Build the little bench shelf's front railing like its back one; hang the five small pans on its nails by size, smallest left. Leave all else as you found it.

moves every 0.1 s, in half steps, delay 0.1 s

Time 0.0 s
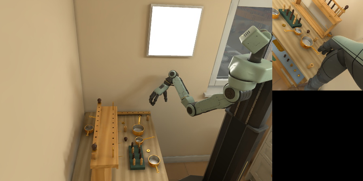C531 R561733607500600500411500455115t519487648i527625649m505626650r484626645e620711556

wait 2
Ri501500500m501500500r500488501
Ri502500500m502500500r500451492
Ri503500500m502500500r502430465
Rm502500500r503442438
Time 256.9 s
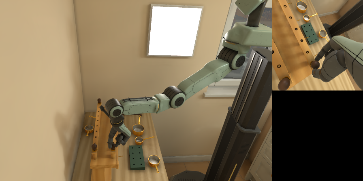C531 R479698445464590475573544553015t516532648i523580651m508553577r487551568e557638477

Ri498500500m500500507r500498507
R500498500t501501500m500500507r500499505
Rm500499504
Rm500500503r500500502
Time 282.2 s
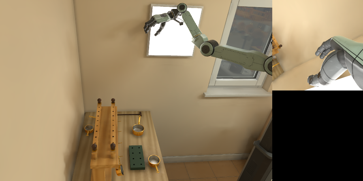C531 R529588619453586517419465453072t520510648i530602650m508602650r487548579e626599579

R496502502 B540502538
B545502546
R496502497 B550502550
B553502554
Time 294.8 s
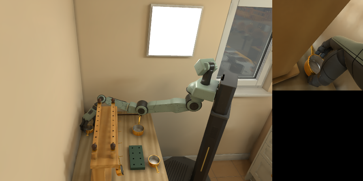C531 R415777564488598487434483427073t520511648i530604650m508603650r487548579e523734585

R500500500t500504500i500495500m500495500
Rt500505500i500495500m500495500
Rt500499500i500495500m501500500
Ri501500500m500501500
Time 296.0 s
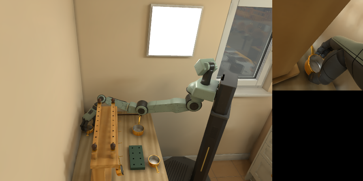C531 R415777564489599487434483427061t520516649i531596650m508597650r487549573e523734585

R500436500t503537491r500501497
R502420502
R504402501502502500500r500501497
R508390503502504502500
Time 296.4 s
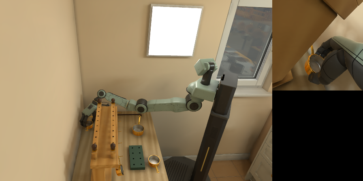C531 R415765564488598487434483427061t520516649i531596650m508597650r487550570e522730585

R512384502504504501500
R517384506506504501500r500501499
R519382506506504501500
R521384505506508503500
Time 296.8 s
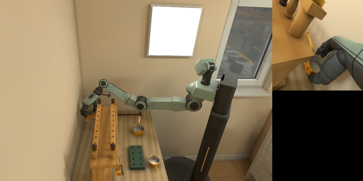C531 R418740565487599491432484428061t520516649i531596650m508597650r487551568e520723585

R525384505509510505500
R529386504509512505500
R530386500509516507500
R532388498509520511500
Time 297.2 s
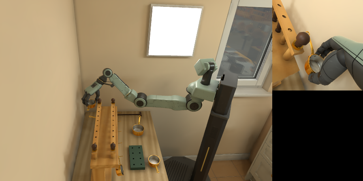C531 R424711567482598499426486434061t520516649i531596650m508597650r487551567e519715583

R535390491510526515500
R538390483510532517500
R542396468505536522500
R546402452501540524500
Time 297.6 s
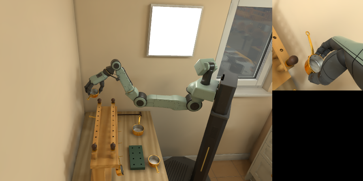C531 R431687565471595510416480450061t520516649i531596650m508597650r487551567e518710577

R550418435493544527500
R552434421488544530500
R557458408481542527500
R560480401475540525500
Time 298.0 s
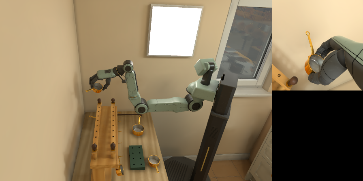C531 R442670550456588515411458481061t520516649i531596650m508597650r487551567e518712559

R562498399473536522500
R564512401472532520500
R564526405472530516500
R567538407474526514500
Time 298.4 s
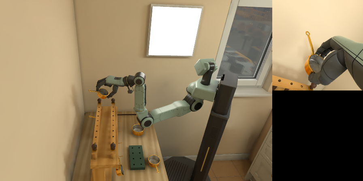C531 R454669531445583510418444511061t520516649i531596650m508597650r487551567e526722533

R567546413473524512500
R568552417475522509500
R568558421477520509500
R569564425479518509500
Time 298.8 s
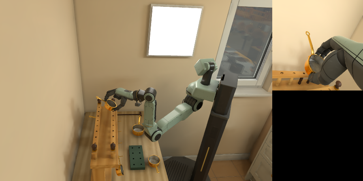C531 R470679510438578503429442541061t520516649i531596650m508597650r487551567e541735512

R571568428479518509500
R572572434481518509500
R573578440485516510500
R573580444487514512500
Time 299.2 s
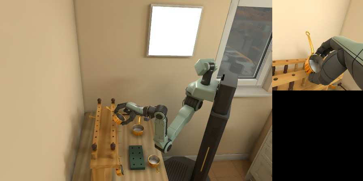C531 R486694495432573499441445559061t520516649i531596650m508597650r487551567e559751501

R572584448488514514500
R570590453490512513500
R567596459492510515500
R562600466494508519500
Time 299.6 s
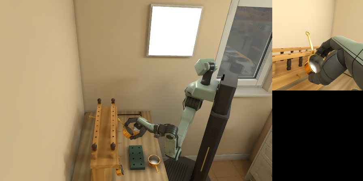C531 R501712484424565499453446570061t520516649i531596650m508597650r487551567e579768501

R555606471499506520500
R543612476501504520500
R524616483502502518500
R501612490506498515500
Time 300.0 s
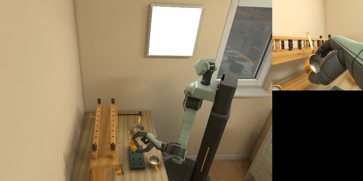C531 R512735478414552501465441573061t520516649i531596650m508597650r487551567e595786512

R473588493506498511500
R453560496503498506500
R455532496
R465512496
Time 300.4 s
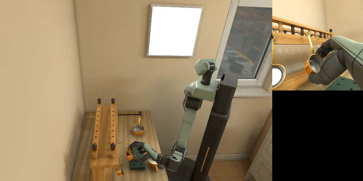C531 R506751477411545502470436571061t520516649i530596650m508597650r487551567e598793524

R482500498
hold
hold
hold
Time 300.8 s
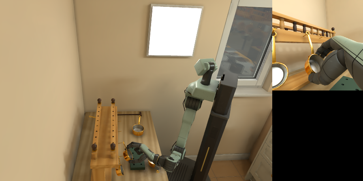C531 R501753477411545502469436570061t520516649i530596650m508597650r487551567e596793524

hold
R490500501
R482500502
R480502503
R482502500
